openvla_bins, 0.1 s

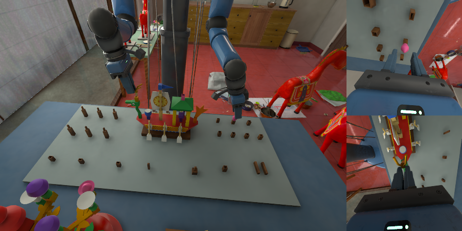R -161 -100 589, 17 72 68, -8 69 -72, 8. L 296 -13 718, 30 70 64, 7 -69 72, 38. Base. Camera 560, 4 -72 -69

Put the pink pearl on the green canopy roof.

128 129 129 128 128 128 15 128 131 131 127 128 128 103 128 128 128
